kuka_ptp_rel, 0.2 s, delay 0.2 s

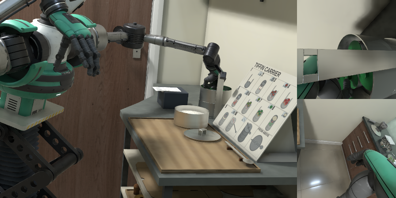R joints 122 100 -60 137 -81 103 -133, 327 -335 311, -1 0 -100, 98 -18 -1, 96, tips 15 -12 123, 21 106 124, 4 106 125, -13 107 122, -28 104 102. L joints 109 68 -104 73 49 -88 45, 518 619 105, -46 33 -82, -64 -77 5, 2, tips 17 -34 106, 19 -58 107, 7 -45 66, -10 -42 58, -22 -41 53. Torso joints 186. Base. Camera 838 -1458 535, -26 94 -23, 95 29 8

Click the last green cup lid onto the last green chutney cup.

L: GRIP(6.6)
L: SET_thumb({thumb_x 0.1, thumb_y 2.0, thumb_z 0.1})
L: SET_index({index_x -0.1, index_y -2.5, index_z -0.3})
